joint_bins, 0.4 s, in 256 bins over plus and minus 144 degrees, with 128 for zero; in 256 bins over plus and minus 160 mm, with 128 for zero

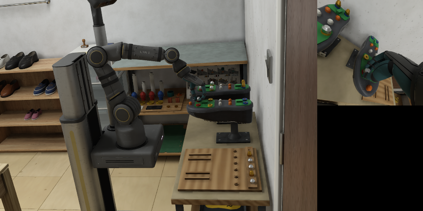R joints 8 -30 21 130 -11 47 37, 369 56 190, -1 -1 -100, 95 -32 -1, 11, tips 13 28 105, 21 52 105, 5 52 105. Torso joints 406. Base. Camera 515 -1448 790, -20 90 -38, 98 17 -11

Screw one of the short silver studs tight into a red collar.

148 141 154 114 118 154 173 0 128 127 128 128 129 129 128 129 128 128 128 128 128
